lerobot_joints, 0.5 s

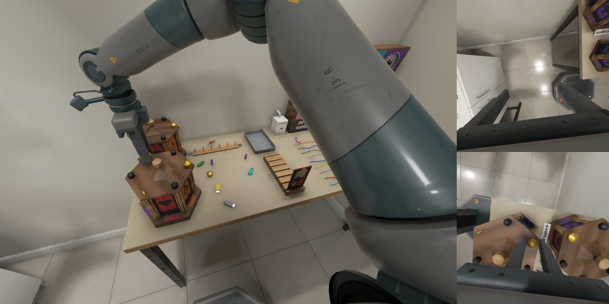R joints 126 -7 -123 81 -44 66 155, 570 125 171, 0 0 -100, 100 4 0, 34. L joints -7 118 19 101 119 -94 18, 458 536 295, 0 0 -100, 0 -100 0, 128. Torso joints 596. Base. Head -16 42. Camera 135 -20 528, 71 -21 -67, -27 -96 0
{"right_j1.pos": 126.3, "right_j2.pos": -7.0, "right_j3.pos": -123.1, "right_j4.pos": 81.1, "right_j5.pos": -43.9, "right_j6.pos": 66.2, "right_j7.pos": 154.6, "right_grip.pos": 26, "left_j1.pos": -7.3, "left_j2.pos": 118.1, "left_j3.pos": 18.9, "left_j4.pos": 100.8, "left_j5.pos": 119.4, "left_j6.pos": -94.1, "left_j7.pos": 18.5, "left_grip.pos": 100, "t1.pos": 595.8, "forward.pos": 0.0, "left.pos": 0.0, "turn_left.pos": 0.0, "pan.pos": -16.0, "tilt.pos": 42.0}

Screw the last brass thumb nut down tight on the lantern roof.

{"right_j1.pos": 129.7, "right_j2.pos": -5.2, "right_j3.pos": -120.4, "right_j4.pos": 79.0, "right_j5.pos": -42.0, "right_j6.pos": 72.0, "right_j7.pos": 151.3, "right_grip.pos": 26, "left_j1.pos": -7.2, "left_j2.pos": 118.1, "left_j3.pos": 18.9, "left_j4.pos": 100.9, "left_j5.pos": 119.4, "left_j6.pos": -94.1, "left_j7.pos": 18.5, "left_grip.pos": 100, "t1.pos": 595.8, "forward.pos": 0.0, "left.pos": -0.1, "turn_left.pos": 0.0, "pan.pos": -15.9, "tilt.pos": 42.0}
